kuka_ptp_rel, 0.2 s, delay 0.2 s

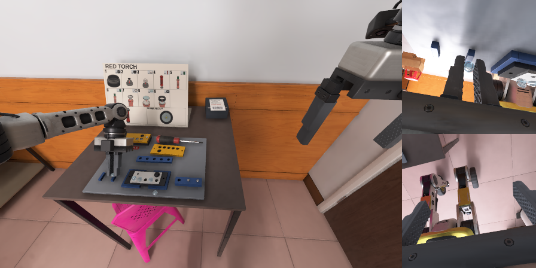R joints 129 57 -92 123 -55 103 -110, 301 -206 314, 0 0 -100, 0 -100 0, 110. L joints 79 44 -100 67 106 -109 23, 393 326 35, -66 -1 -75, 1 -100 0, 14. Torso joints 380. Base. Camera 124 5 461, 75 5 -66, 6 -100 0

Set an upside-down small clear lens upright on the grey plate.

L: PTP_REL {A1 -0.09, A2 -0.04, A3 0.04, A4 0.06, A5 0.00, A6 0.08, A7 0.10}
L: GRIP(28.6)
